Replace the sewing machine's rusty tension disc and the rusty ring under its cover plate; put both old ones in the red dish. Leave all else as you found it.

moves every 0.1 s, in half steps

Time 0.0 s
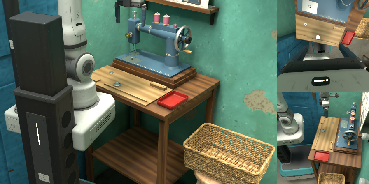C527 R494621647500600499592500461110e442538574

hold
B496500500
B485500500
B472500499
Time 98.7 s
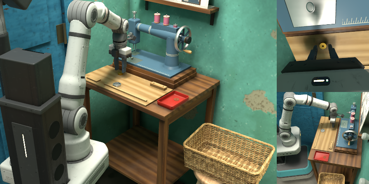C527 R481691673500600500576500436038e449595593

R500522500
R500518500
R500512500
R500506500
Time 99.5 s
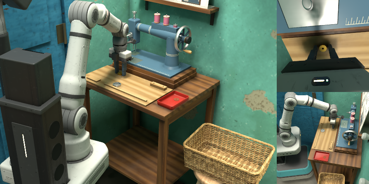C527 R481695673500600500576500436035e450595595

hold
hold
hold
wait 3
R500486500
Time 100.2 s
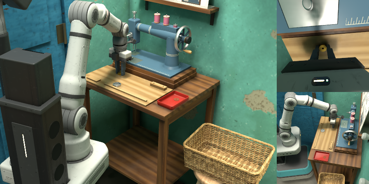C527 R481694673500600500576500436025e450595595

R499472503503500498500
R501464509511500491500
R503464515518500483500
R504466521525500479500
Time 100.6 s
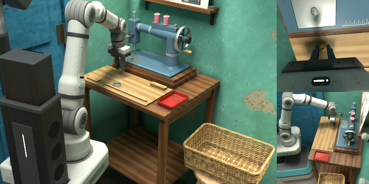C527 R482688675508599509576500436025e448594591

R505468526530500476500
R505472526531500475500
R505472526533500474500
R505470526533500474500
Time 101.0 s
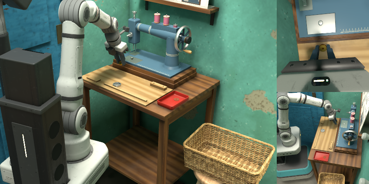C527 R483683680523594527576500436025e443591582

R503470527533500474500
R505468526533500474500
R505468526531500475500
R504470524530500476500
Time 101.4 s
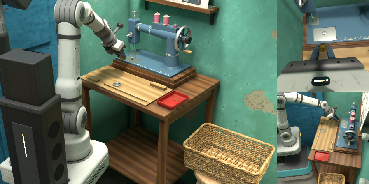C527 R484676686540578548577500436025e440589576

R503470522530500476500
R503472519528500477500
R503472519526500478500
R503472519526502478500
